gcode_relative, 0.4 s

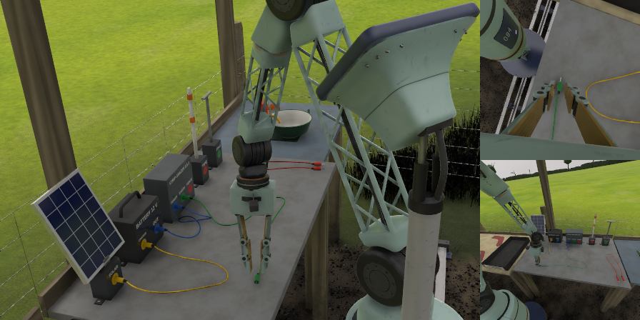R 425 -152 879, -4 19 -98, 98 19 0, 28. Base. Camera -27 1077 1858, 32 -84 -44, -94 -33 -7

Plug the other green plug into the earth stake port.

G91 G1 X0.9 Y-5.0 Z-27.1 A0.2 B-0.2 C0.0 S27.6
